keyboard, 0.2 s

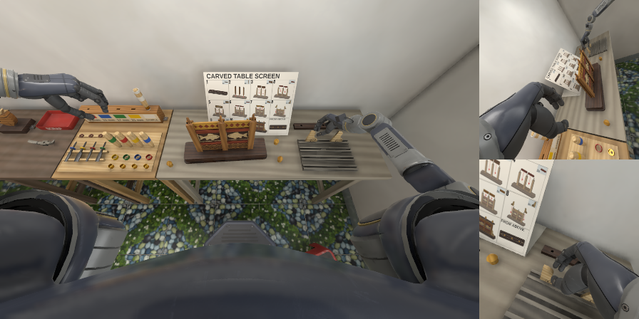R 376 612 475, -34 94 1, 1 0 100, 15, tips 15 32 124, 23 61 125, 6 62 125, -10 40 67, -21 39 59. L -422 350 344, 17 98 12, -81 21 -55, 30, tips 15 -25 124, 24 -69 125, 6 -70 126, -10 -40 66, -22 -39 60. Base. Head 0 62. Camera 707, 0 88 47, 100 0 0

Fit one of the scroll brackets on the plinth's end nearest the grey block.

R> f18 s1
